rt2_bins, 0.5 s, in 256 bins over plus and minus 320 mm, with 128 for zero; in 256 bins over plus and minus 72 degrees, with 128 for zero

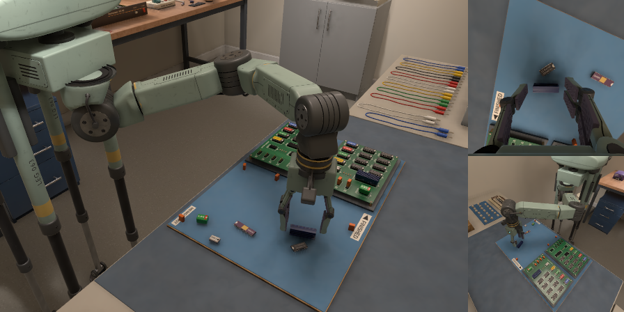R 781 -36 58, 1 0 -100, -98 -18 -1, 66. Base. Camera 877 -584 585, -35 75 -56, 90 43 1

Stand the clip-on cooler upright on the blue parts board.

0 128 128 120 128 128 128 115 128 128 128
